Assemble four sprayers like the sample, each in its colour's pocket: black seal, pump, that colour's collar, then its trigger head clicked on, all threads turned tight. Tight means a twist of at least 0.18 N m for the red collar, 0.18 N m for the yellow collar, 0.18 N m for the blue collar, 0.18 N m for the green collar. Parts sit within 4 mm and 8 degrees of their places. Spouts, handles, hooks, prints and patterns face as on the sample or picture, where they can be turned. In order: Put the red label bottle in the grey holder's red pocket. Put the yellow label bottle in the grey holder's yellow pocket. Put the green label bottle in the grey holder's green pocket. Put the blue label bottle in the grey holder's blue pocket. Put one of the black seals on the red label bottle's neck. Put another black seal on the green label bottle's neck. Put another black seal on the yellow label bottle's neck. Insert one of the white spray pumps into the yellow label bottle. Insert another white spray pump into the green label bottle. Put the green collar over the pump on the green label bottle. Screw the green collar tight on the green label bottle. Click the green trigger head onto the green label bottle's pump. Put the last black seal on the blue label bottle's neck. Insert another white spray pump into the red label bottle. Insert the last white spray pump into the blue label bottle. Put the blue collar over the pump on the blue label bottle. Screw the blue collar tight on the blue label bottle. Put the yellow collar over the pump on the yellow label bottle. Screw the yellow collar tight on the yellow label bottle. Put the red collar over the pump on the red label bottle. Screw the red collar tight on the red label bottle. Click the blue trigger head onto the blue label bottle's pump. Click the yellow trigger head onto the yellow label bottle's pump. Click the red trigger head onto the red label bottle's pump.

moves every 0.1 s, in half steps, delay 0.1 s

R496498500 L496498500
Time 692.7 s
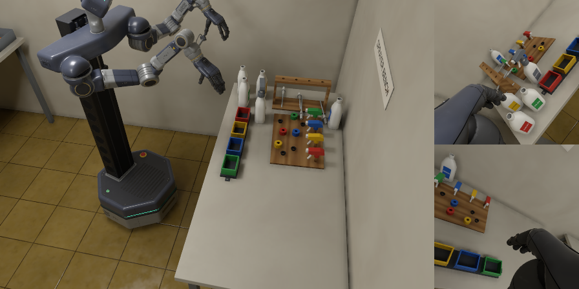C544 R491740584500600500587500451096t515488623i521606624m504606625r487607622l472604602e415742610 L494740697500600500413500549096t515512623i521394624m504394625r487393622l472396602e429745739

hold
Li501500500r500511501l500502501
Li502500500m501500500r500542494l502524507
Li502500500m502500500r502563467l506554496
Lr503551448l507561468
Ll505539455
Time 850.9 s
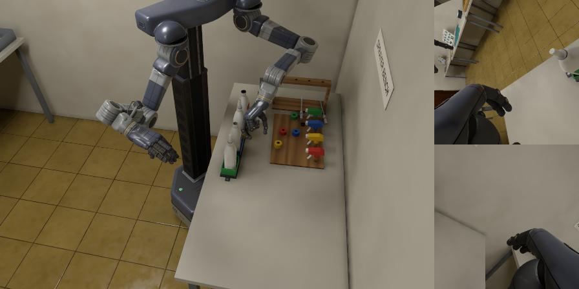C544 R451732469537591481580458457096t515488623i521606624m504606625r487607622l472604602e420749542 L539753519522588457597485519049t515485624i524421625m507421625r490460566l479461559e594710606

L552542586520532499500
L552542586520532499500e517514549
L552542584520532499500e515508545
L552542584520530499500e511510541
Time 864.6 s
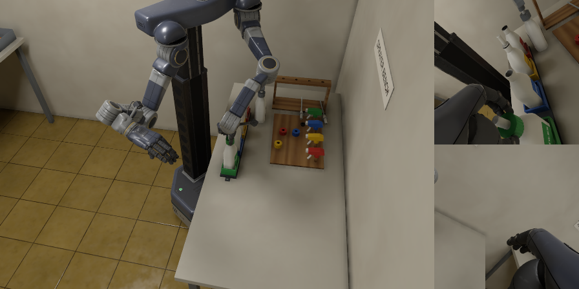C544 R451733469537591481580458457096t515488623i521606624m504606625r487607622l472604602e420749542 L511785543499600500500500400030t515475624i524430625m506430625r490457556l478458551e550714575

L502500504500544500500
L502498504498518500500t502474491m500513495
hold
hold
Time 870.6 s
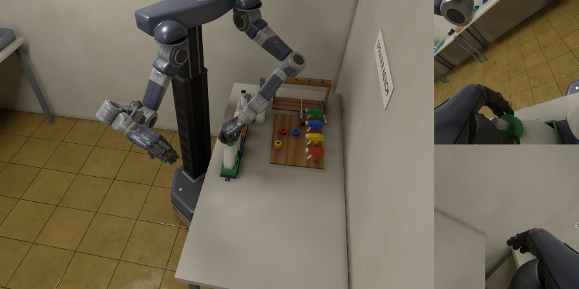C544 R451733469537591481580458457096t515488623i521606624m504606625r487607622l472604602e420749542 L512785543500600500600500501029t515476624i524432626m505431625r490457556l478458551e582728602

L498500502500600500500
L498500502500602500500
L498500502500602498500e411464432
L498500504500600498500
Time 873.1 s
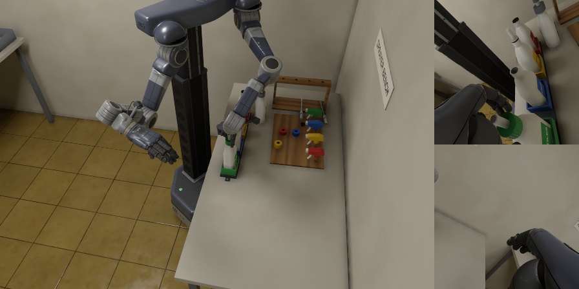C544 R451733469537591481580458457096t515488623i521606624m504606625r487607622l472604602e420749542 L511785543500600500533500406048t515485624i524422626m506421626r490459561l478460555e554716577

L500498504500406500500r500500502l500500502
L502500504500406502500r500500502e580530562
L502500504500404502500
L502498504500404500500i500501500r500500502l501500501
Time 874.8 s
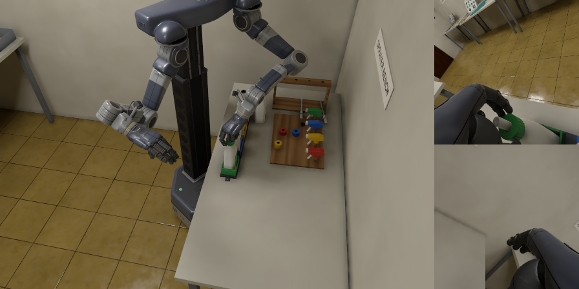C544 R451733469537591481580458457096t515488623i521606624m504606625r487607622l472604602e420749542 L511785543499600500583501555037t515481624i524429625m506427625r490459566l479461560e587731612

Lt501494499i499502499m500501499r500500499
Lt502480494i498508497m500507496r500500497l500499498
Lt503468489i498516495m499513494l501500497
Lt503465487i498518494m499516493r500500497l501499497
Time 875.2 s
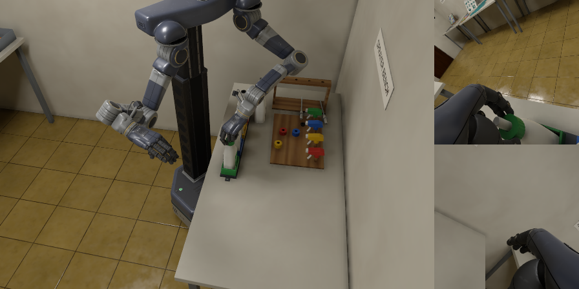C544 R451733469537591481580458457096t515488623i521606624m504606625r487607622l472604602e420749542 L511785543499600500583501555032t515478625i524431625m506430625r490459565l478461559e587731612

L500500502500502500500t503465487i497520494m499518493r500500497l501499497
L500500502500514500500i497520494r500500497
L500500502500530500500t504466487r500500497l500500498
L500500502500554500500m500517494r500500497l500500498
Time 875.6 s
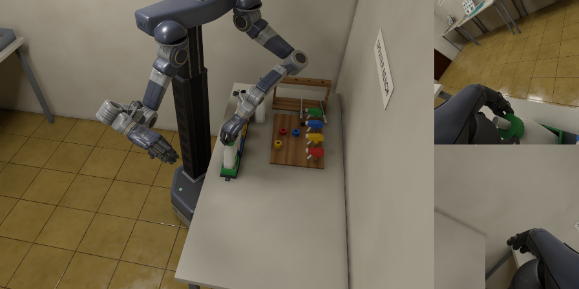C544 R451733469537591481580458457096t515488623i521606624m504606625r487607622l472604602e420749542 L511785543499600500586501551030t515476624i524432625m505431625r490459561l479460555e587730612

L502500502500576500500
L500500502498588500500r500499497l500499498
L500500502498594500500e453474427
L500500502498596500500
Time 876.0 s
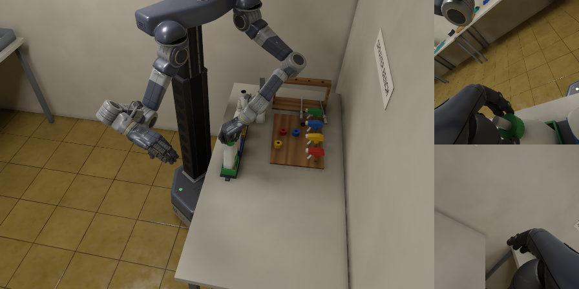C544 R451733469537591481580458457096t515488623i521606624m504606625r487607622l472604602e420749542 L511785543499600500600501502029t515476624i524432625m505432625r490459558l479460553e582728602

L500500502498596500500r499499499l500499499
L500500502498594500500e427466429
L500500502498594498500
L500500502498596498500
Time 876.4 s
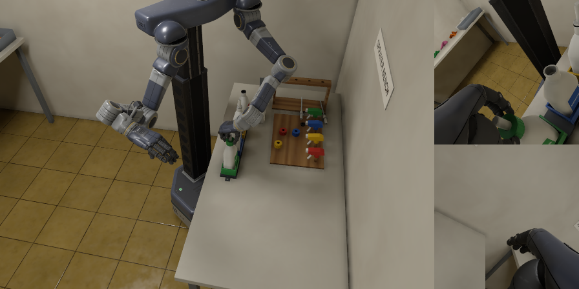C544 R451733469537591481580458457096t515488623i521606624m504606625r487607622l472604602e420749542 L511785543499600500576501435029t515476624i525432625m505432625r490458557l478458552e569721586

L500500502498596498500e417468454
L500500502498596498500
L500500502498594500500
L502500504500582500500
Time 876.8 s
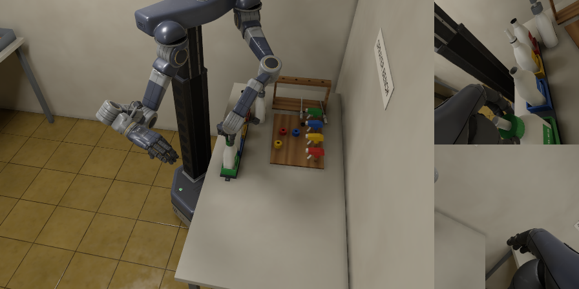C544 R451733469537591481580458457096t515488623i521606624m504606625r487607622l472604602e420749542 L511786543499600500513500401029t515476624i525432625m505432625r490458557l478458551e551714576

L502500502498564498500e465486488
L502500502498538500500
hold
hold
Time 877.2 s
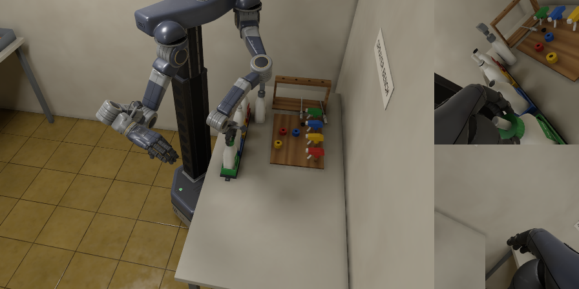C544 R451733469537591481580458457096t515488623i521606624m504606625r487607622l472604602e420749542 L511786543499600500465500406029t515476624i525432625m505432625r490458557l478458551e544712573

hold
Lt502470490i497517495m500514495r500499499
L500502504t501487497i499507498m500506498
Lt500501500i500499500m500499500r500501500
L500502504500498500500t500502500i500498500m500498500r500501500
L500500504498486498500t500502500i500497500m500497500
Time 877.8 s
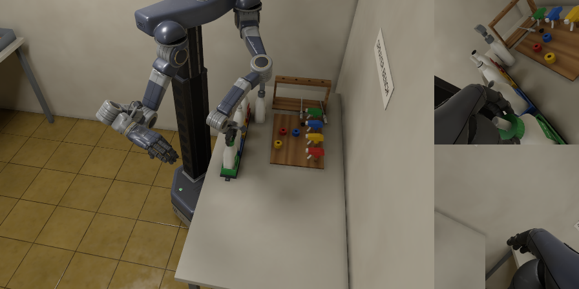C544 R451733469537591481580458457096t515488623i521606624m504606625r487607622l472604602e420749542 L511786543499600500465500406032t515478624i525431625m505431625r490457556l478458551e545712573

L500500504498470498500t500503500i500496500m500496500
L502500504500442500500t500507500i500491500m500492500r500501502l501502502e524508508
L502500504500418500500t500505500i499494500m501494500r500501506l500501502
L502498502500408500500l501502505
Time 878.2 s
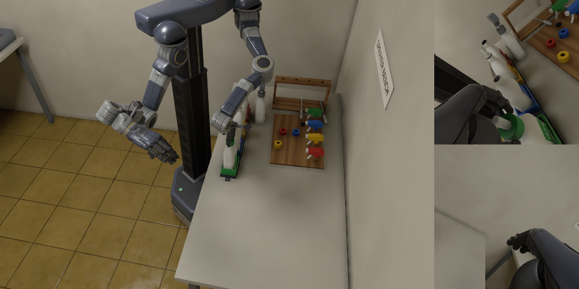C544 R451733469537591481580458457096t515488623i521606624m504606625r487607622l472604602e420749542 L511786543500600500481500402038t515481624i525427626m505427625r490458556l478458551e547713574

L502498504498406502500l500501504e574522531
L502498504498406502500r500500502
L502498504500406500500t500499500r500500502l500500502
L500500504500404500500r500500502e576530559
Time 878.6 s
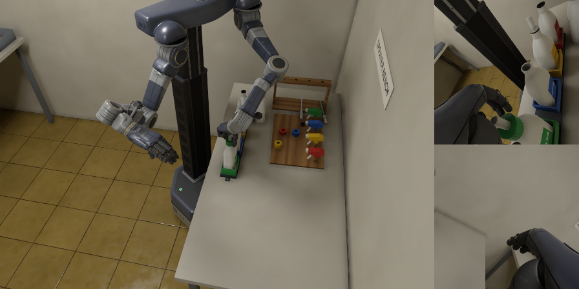C544 R451733469537591481580458457096t515488623i521606624m504606625r487607622l472604602e420749542 L511786543500600499557499418048t515485624i524422626m506422625r490459562l478460557e563718581

L500498504500404500500r500500502l500500502
L502498504500406502500r500500502e565528571
L500500504500406502500
L500500504500406500500l501500501
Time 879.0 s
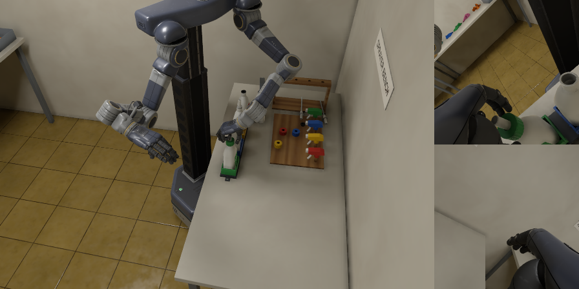C544 R451733469537591481580458457096t515488623i521606624m504606625r487607622l472604602e420749542 L512786543501600500597499477047t515484624i524422626m506422625r490459565l478461559e579725596

L500498504500408500500e540512561
L500498504498422502500
L498498504498442502500
L498498502500468500500
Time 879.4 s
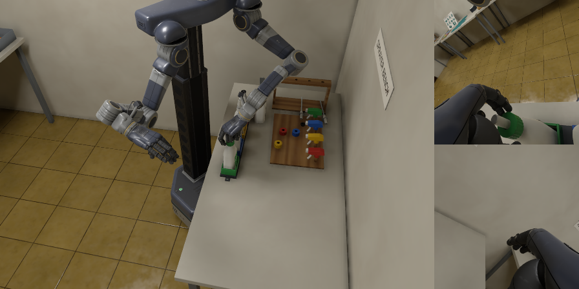C544 R451733469537591481580458457096t515488623i521606624m504606625r487607622l472604602e420749542 L512786543501600500593499537047t515484624i524422626m506422625r490459566l479461559e587729610

L500498502500488500500
L500500502
hold
Lt500496500i500504500m500504500
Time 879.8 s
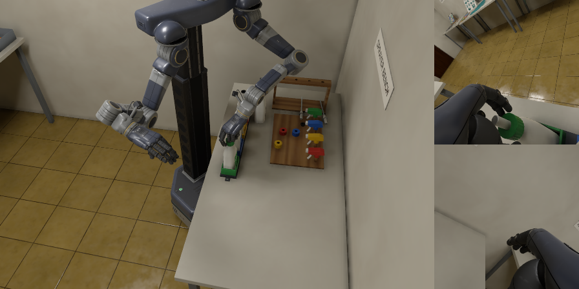C544 R451733469537591481580458457096t515488623i521606624m504606625r487607622l472604602e420749542 L511786543500600499583500555047t515484624i524422626m506422625r490459566l479461559e588730612

Lt500488500i500512500m500512500
Lt500488500i500512500m500512500
Lt500492500i500505500m500507500
Lt501488497i499504498m500503498r500500499l500500499
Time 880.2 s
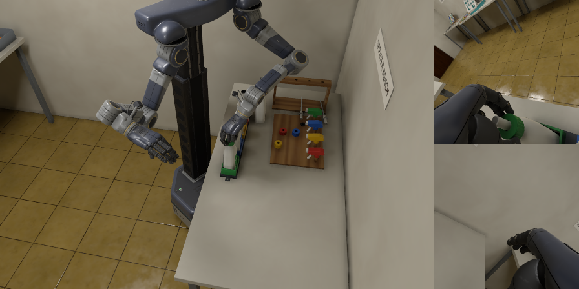C544 R451733469537591481580458457096t515488623i521606624m504606625r487607622l472604602e420749542 L511786543500600499583500555033t515479625i524430626m506430626r490459566l479461559e588730612

Lt503474491i498510496m500509495r500500497l500500497
L500500504500502500500t504465487i498516495m499515493
L500498504500514500500t503468488i498517495r500500497l501500497
L500498502500530500500t503467488i498520495m499518494r500500497l501499498
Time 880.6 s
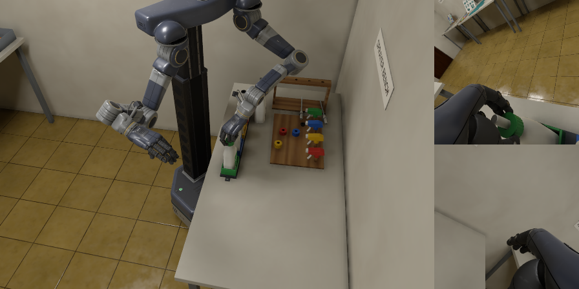C544 R451733469537591481580458457096t515488623i521606624m504606625r487607622l472604602e420749542 L511786543500600500585500553031t515475624i524429625m506429625r490459563l479461557e588730612

L502498500500554500500l501499498
L502500502500576500500r500500497l500500498
L500500502500588500500e464480437
L500500502500594500500t503466487r500499497l500500498
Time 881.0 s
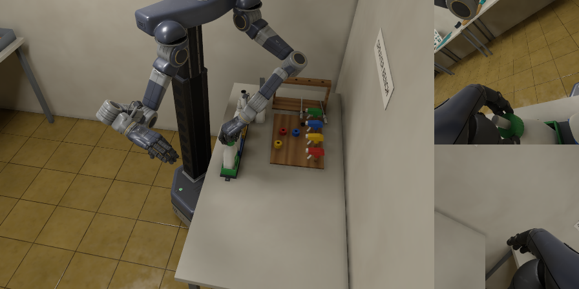C544 R451733469537591481580458457096t515488623i521606624m504606625r487607622l472604602e420749542 L512786543500600500599500510030t515476624i524430626m505431625r490459560l479460554e585728605

L500500502500596500500
L498500502500596500500e431468423
L500500502498594498500i498519494r500499498l500499498
L500500504498594498500
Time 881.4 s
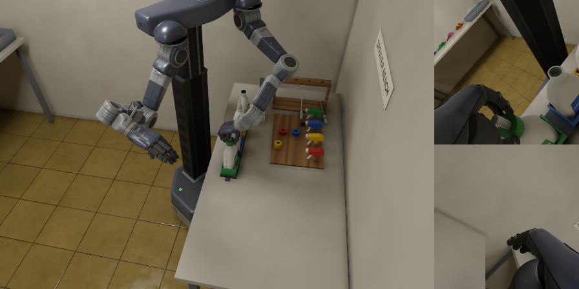C544 R451733469537591481580458457096t515488623i521606624m504606625r487607622l472604602e420749542 L511786543500600500581500442030t515476624i524430626m505431625r490459558l479460552e573722589

L500500504500596500500
L500500502500596500500e415470454
L500500502500594498500
L500500504500594498500
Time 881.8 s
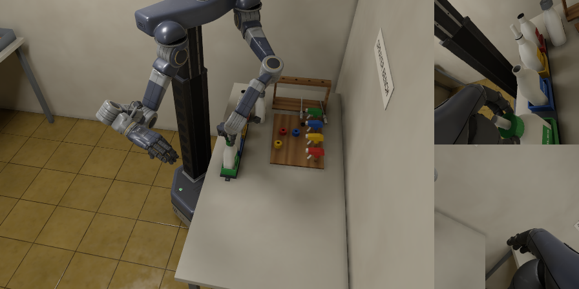C544 R451733469537591481580458457096t515488623i521606624m504606625r487607622l472604602e420749542 L511786543500600500522500402030t515476624i524430625m505431625r490458556l478459551e555716577

L502500504500582500500e449480482
L502500502500564500500
L502498504498538500500t501471490i498516496m501513495r499499499l500499500
L500498504t500476492i498513496m501511496
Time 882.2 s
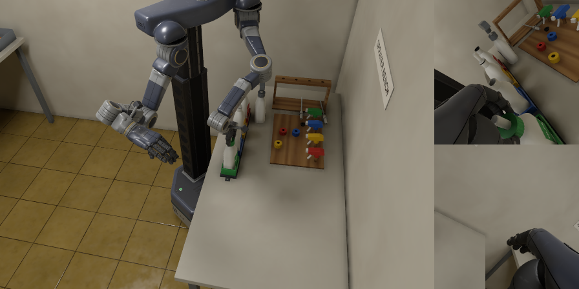C544 R451733469537591481580458457096t515488623i521606624m504606625r487607622l472604602e420749542 L511786543500600500470500405030t515476624i524430625m505431625r490458556l478459551e544712573

hold
hold
L500500502t501478494i499511498m500509497
L500500504500500500500t500491498i499505499m500504499
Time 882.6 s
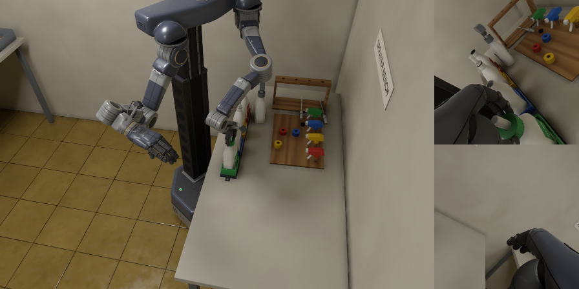C544 R451733469537591481580458457096t515488623i521606624m504606625r487607622l472604602e420749542 L511786543500600499465500406031t515477624i524430625m506431625r490457556l478458551e544711573

L500500504t500501500i500499500m500499500
L500500502500498500500t500502500i500498500m500498500
L500500502500486500500t500503500i500497500m500497500
L502498504500470500500t500503500i500496500m500496500
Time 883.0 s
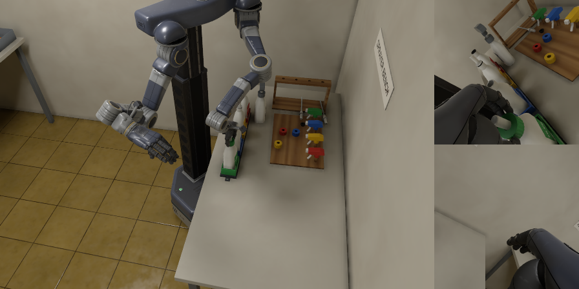C544 R451733469537591481580458457096t515488623i521606624m504606625r487607622l472604602e420749542 L511786543500600500467500406035t515479624i524428625m507428625r490457556l478458551e544711573

L502498504500444500500t500507500i500493500m500493500r500501504l501502502
L502498504500422500500t500505500i500496500m500495500r500501503l500501503e539514513
L502500504500412500500t500503500r500502507l501502506
L502498502500410502500r500501504l500501504e566520527
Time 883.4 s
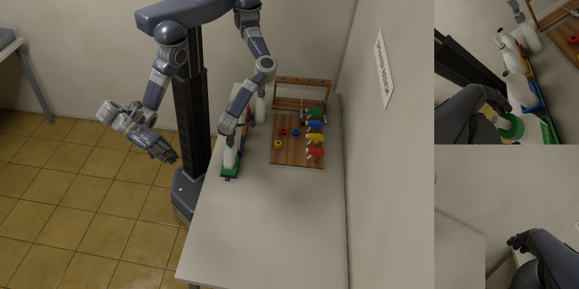C544 R451733469537591481580458457096t515488623i521606624m504606625r487607622l472604602e420749542 L511786543501600500513500401047t515485624i524422625m507422625r490458559l478459553e549714575

L502498504500410502500
L500498504500410500500r500500502l500500502
L500498504500410500500t500499500e576526553
L500498504500410500500r500500502
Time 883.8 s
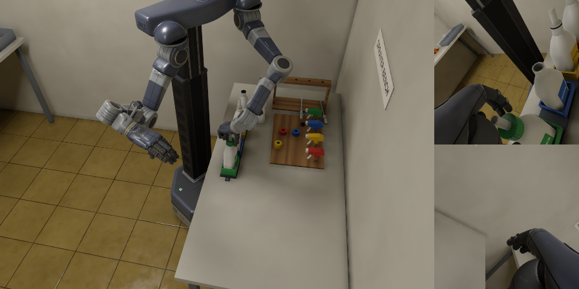C544 R451733469537591481580458457096t515488623i521606624m504606625r487607622l472604602e420749542 L511786543500600500574500432048t515485624i524422625m507422625r490459563l478460557e565720583

L502500504500410500500r500500502l501500501e568526567
L500498504500410500500l501500501
L500498504500410500500e551518568
L500500504498412500500l500501501
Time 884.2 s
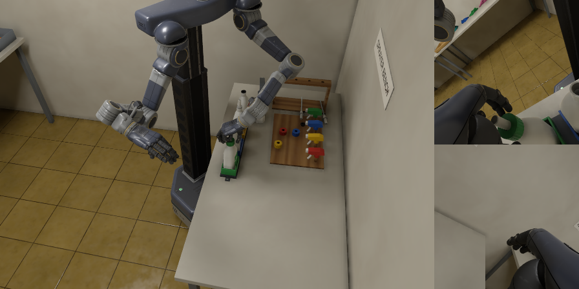C544 R451733469537591481580458457096t515488623i521606624m504606625r487607622l472604602e420749542 L511786543500600501600500495047t515484624i524422625m507422625r490459565l479460559e580725598

L500500504500424500500
L498498504500442500500e520502529
L500498502500468500500
hold
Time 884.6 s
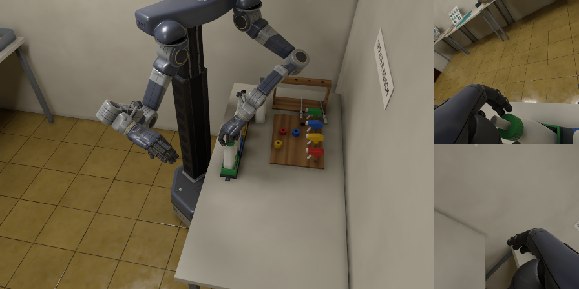C544 R451733469537591481580458457096t515488623i521606624m504606625r487607622l472604602e420749542 L511786543501600500590499544047t515484624i524422625m507422625r490459565l478461560e587727608

hold
hold
Lt500496500i500504500m500504500
Lt500488500i500512500m500512500
Lt500488500i500512500m500512500
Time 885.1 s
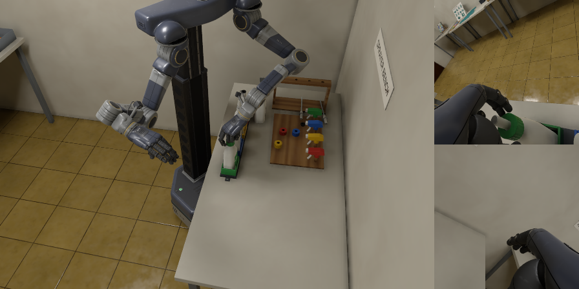C544 R451733469537591481580458457096t515488623i521606624m504606625r487607622l472604602e420749542 L512786543500600500589500546045t515484624i524423625m507423625r490459565l478461560e588727609

Lt500490500i500506500m500507500
Lt501494498i499503499m500503498
Lt502480494i498509497m499508496r500500498l501499498
Lt503468488i498516495m499515493r500500497
